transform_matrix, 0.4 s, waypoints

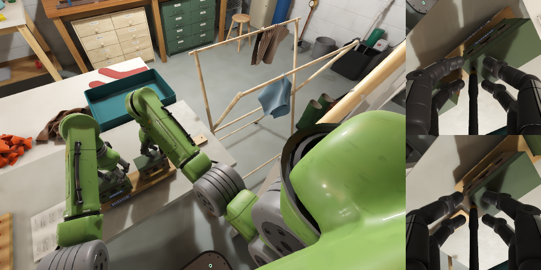R 521 -116 1008, 0 0 -100, 64 77 0, 24, tips 19 -20 146, 18 20 147, -18 20 146, -18 -19 146. L 521 53 1004, 0 0 -100, 64 77 0, 24, tips 18 20 147, 18 -20 147, -18 -20 147, -18 20 147. Base. Camera 97 -41 1619, 52 -34 -78, -54 -84 0
right matrix: -0.766 0.643 0.003 0.521 0.643 0.766 0.002 -0.116 -0.001 0.004 -1.000 1.008; gripper: 0.024; thumb: 0.019 -0.020 0.146; index: 0.018 0.020 0.147; middle: -0.018 0.020 0.146; ring: -0.018 -0.019 0.146
left matrix: -0.766 0.643 0.005 0.521 0.643 0.766 0.000 0.053 -0.003 0.003 -1.000 1.004; gripper: 0.024; thumb: 0.018 0.020 0.147; index: 0.018 -0.020 0.147; middle: -0.018 -0.020 0.147; ring: -0.018 0.020 0.147
base: 0.000 0.000 0.000

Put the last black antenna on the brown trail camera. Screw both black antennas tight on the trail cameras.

right matrix: -0.988 -0.154 0.000 0.517 -0.154 0.988 -0.001 -0.131 0.000 -0.001 -1.000 1.009
left matrix: -0.988 -0.155 -0.003 0.517 -0.155 0.988 -0.002 0.038 0.003 -0.002 -1.000 1.004; gripper: 0.023; index: 0.018 -0.019 0.146; middle: -0.018 -0.021 0.147
